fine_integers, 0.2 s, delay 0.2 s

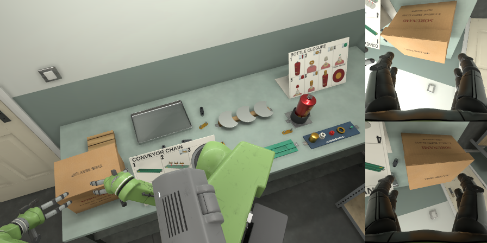R 481 -76 313, 62 -16 -77, 54 80 27, 126, tips 18 -74 146, 18 73 147, -18 73 147, -18 -74 147. L 653 99 313, 17 -72 -67, 84 47 -29, 126, tips 19 74 147, 18 -74 147, -18 -74 147, -18 74 147. Base. Camera -14 137 1297, 29 -50 -82, -91 -42 -6
48119,-7596,31308,8240,23041,837,12610,1823,-7399,14635,1842,7335,14672,-1842,7323,14686,-1842,-7408,14651,65296,9933,31339,11214,22096,-8380,12610,1878,7388,14704,1842,-7415,14695,-1842,-7416,14692,-1842,7366,14696,0,0,0

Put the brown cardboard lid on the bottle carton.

44470,-4879,33073,8282,23126,775,12602,1823,-7396,14633,1842,7422,14680,-1842,7417,14689,-1842,-7414,14646,62674,13720,33072,11305,22122,-8477,12610,1877,7391,14703,1842,-7411,14698,-1842,-7413,14695,-1842,7412,14660,5,-6,-5
